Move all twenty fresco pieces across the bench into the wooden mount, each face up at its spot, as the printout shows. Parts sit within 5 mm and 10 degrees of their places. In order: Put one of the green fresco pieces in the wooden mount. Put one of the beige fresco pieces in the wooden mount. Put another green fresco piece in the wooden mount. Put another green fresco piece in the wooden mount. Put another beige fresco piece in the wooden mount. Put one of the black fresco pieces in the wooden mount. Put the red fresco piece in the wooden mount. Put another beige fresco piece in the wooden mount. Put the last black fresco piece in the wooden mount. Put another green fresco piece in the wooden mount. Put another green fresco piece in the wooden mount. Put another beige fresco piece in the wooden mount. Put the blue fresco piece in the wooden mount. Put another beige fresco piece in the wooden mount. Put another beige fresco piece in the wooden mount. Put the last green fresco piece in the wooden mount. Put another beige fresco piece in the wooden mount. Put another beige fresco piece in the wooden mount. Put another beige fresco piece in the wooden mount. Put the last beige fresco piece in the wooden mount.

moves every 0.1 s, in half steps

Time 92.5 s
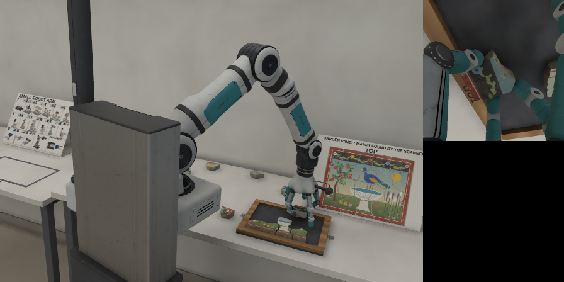C519 R593674564500600503400500508047t500469646i589471645m518525646r480526646l400467640e537535524

R500508498
R500506498
R500506500m498496498r504491497
R498508500
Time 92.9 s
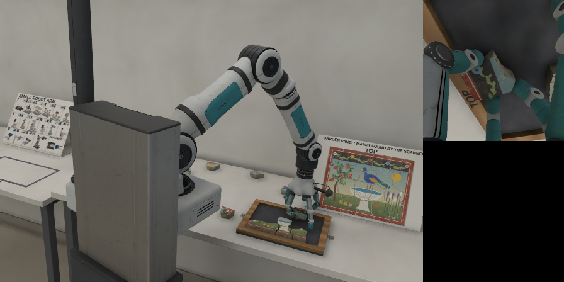C519 R593676564500600503400500508047t500469647i589471645m518525646r480526646l400467640e538537525

R498506498
R500502498
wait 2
Rm499497499r504492497
Rt500504499m499499500r502496499
Rt500499500m500501500r499500500
hold
